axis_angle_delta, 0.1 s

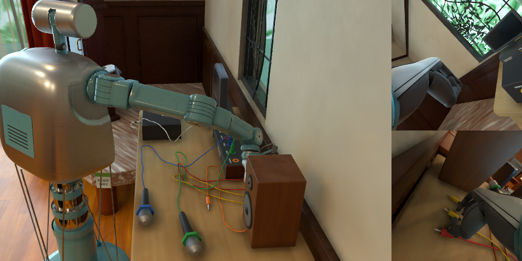R 328 -668 4, 6 -13 -99, -94 -35 -1, 10, tips 17 29 106, 18 65 108, 6 43 74. L 541 232 194, 64 -18 -74, -72 19 -67, 0, tips 21 -44 80, 17 -47 124, 6 -44 75. Base. Camera -722 -1157 862, 72 52 -46, 59 -81 1

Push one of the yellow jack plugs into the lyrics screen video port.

right position: 0.0 -0.1 -0.9; rotation: -0.55 -0.27 0.79 0.1; gripper: 0.3; thumb: 0.0 0.5 0.0; index: 0.0 -0.5 0.0; middle: -0.1 0.0 0.0
left position: 0.0 0.0 0.0; thumb: 0.0 0.0 0.0; index: 0.0 -0.1 0.1; middle: 0.0 0.0 0.0
base: 0.0 0.0 0.0
